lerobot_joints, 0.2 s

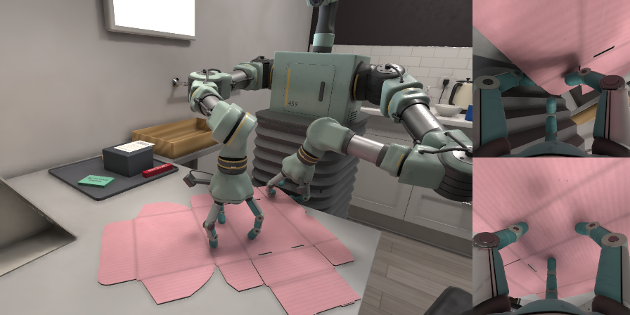R joints 85 -3 -97 59 -121 98 32, 559 59 16, 0 0 -100, -100 0 0, 83, tips 0 -49 146, 43 26 146, -42 26 145. L joints 63 40 -85 138 -135 81 48, 290 41 5, -8 -46 -88, 92 -37 11, 47, tips 0 31 133, 27 -18 133, -26 -15 133. Torso joints 326. Base. Camera 978 379 381, -76 -56 -34, -61 79 5
{"right_j1.pos": 84.9, "right_j2.pos": -2.7, "right_j3.pos": -96.9, "right_j4.pos": 58.6, "right_j5.pos": -120.8, "right_j6.pos": 98.2, "right_j7.pos": 31.9, "right_grip.pos": 59, "right_thumb_x.pos": 0.0, "right_thumb_y.pos": -49.2, "right_thumb_z.pos": 146.1, "right_index_x.pos": 42.7, "right_index_y.pos": 25.9, "right_index_z.pos": 145.5, "right_middle_x.pos": -42.4, "right_middle_y.pos": 25.8, "right_middle_z.pos": 145.4, "left_j1.pos": 62.6, "left_j2.pos": 40.0, "left_j3.pos": -85.0, "left_j4.pos": 137.8, "left_j5.pos": -134.7, "left_j6.pos": 81.3, "left_j7.pos": 48.3, "left_grip.pos": 33, "left_thumb_x.pos": 0.0, "left_thumb_y.pos": 31.2, "left_thumb_z.pos": 133.0, "left_index_x.pos": 27.2, "left_index_y.pos": -18.1, "left_index_z.pos": 133.5, "left_middle_x.pos": -26.3, "left_middle_y.pos": -15.1, "left_middle_z.pos": 133.0, "t1.pos": 325.6, "forward.pos": 0.0, "left.pos": 0.0, "turn_left.pos": 0.0}

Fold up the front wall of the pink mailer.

{"right_j1.pos": 83.6, "right_j2.pos": -2.8, "right_j3.pos": -97.2, "right_j4.pos": 58.1, "right_j5.pos": -121.3, "right_j6.pos": 97.0, "right_j7.pos": 32.0, "right_grip.pos": 60, "right_thumb_x.pos": 0.0, "right_thumb_y.pos": -50.9, "right_thumb_z.pos": 146.4, "right_index_x.pos": 43.6, "right_index_y.pos": 25.0, "right_index_z.pos": 146.1, "right_middle_x.pos": -43.2, "right_middle_y.pos": 25.0, "right_middle_z.pos": 146.1, "left_j1.pos": 65.4, "left_j2.pos": 40.5, "left_j3.pos": -83.2, "left_j4.pos": 136.5, "left_j5.pos": -129.4, "left_j6.pos": 80.2, "left_j7.pos": 46.7, "left_grip.pos": 32, "left_thumb_x.pos": 0.0, "left_thumb_y.pos": 31.0, "left_thumb_z.pos": 132.9, "left_index_x.pos": 26.5, "left_index_y.pos": -15.5, "left_index_z.pos": 133.0, "left_middle_x.pos": -26.5, "left_middle_y.pos": -15.3, "left_middle_z.pos": 133.1, "t1.pos": 325.5, "forward.pos": 0.1, "left.pos": 0.0, "turn_left.pos": 0.0}
